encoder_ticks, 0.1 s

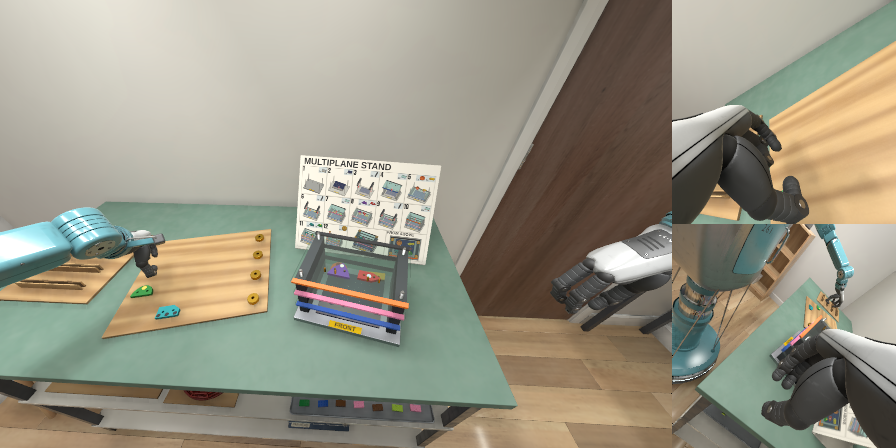R joints 83 82 -68 101 125 -87 -71, 383 -369 232, 0 0 -100, -3 100 0, 26, tips 16 26 125, 24 67 126, 6 68 126. L joints 80 77 -88 99 48 -59 69, 512 496 100, 0 1 -100, -84 -54 0, 23, tips 16 -22 106, 16 -75 107, 6 -44 74. Torso joints 313. Base. Head 4 39. Camera 151 6 559, 77 6 -63, 7 -100 0
2996,2982,1270,3203,3470,1063,1239,26,16,26,125,24,67,126,6,68,126,2954,2921,1050,3169,2596,1378,2839,23,16,-22,106,16,-75,107,6,-44,74,313,0,0,2048,2095,2496

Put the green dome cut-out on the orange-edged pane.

2996,2981,1270,3203,3470,1062,1240,26,16,26,125,24,67,126,6,68,126,2909,2955,1030,3101,2652,1548,2688,22,16,-21,106,16,-72,107,6,-44,73,313,0,0,2048,2096,2497
